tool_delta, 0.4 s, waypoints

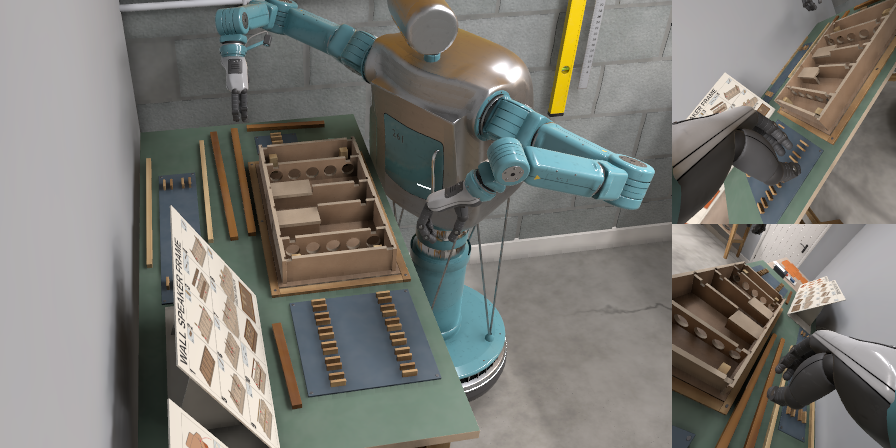R -228 1026 1789, 0 100 0, 5 0 -100, 22, tips 15 28 125, 21 65 126, 4 65 125. L 221 1023 1299, 0 100 0, 99 0 -13, 22, tips 15 -28 125, 21 -65 126, 4 -65 125. Base. Camera 1197, 0 61 79, 100 -1 0

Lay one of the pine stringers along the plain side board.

R500501500500500500499t500500500i500500500m500500500 L499500501500500500499t500500500i500499500m500500500 B484464524
